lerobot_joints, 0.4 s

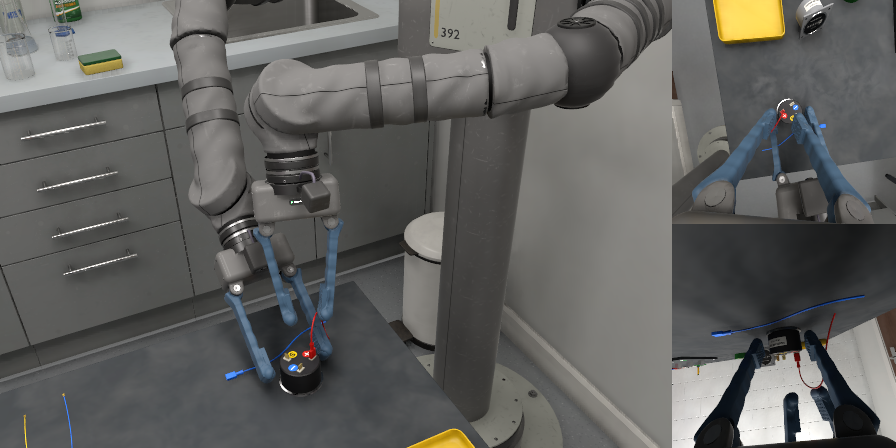R joints 99 17 -142 78 -115 -16 -131, 687 8 29, 40 71 -58, -87 50 1, 64. L joints 91 3 -96 62 -141 108 66, 672 22 106, 26 23 -94, 66 -75 0, 26. Camera 1185 401 647, -70 -45 -55, -53 85 -3
{"right_j1.pos": 98.7, "right_j2.pos": 16.9, "right_j3.pos": -141.6, "right_j4.pos": 77.7, "right_j5.pos": -114.7, "right_j6.pos": -16.2, "right_j7.pos": -130.8, "right_grip.pos": 52, "left_j1.pos": 90.7, "left_j2.pos": 3.2, "left_j3.pos": -96.1, "left_j4.pos": 61.6, "left_j5.pos": -140.7, "left_j6.pos": 107.7, "left_j7.pos": 66.4, "left_grip.pos": 21}

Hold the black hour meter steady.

{"right_j1.pos": 97.9, "right_j2.pos": 14.9, "right_j3.pos": -141.7, "right_j4.pos": 75.1, "right_j5.pos": -121.0, "right_j6.pos": -16.4, "right_j7.pos": -124.2, "right_grip.pos": 52, "left_j1.pos": 90.7, "left_j2.pos": 3.3, "left_j3.pos": -96.1, "left_j4.pos": 61.7, "left_j5.pos": -140.7, "left_j6.pos": 107.7, "left_j7.pos": 66.4, "left_grip.pos": 21}
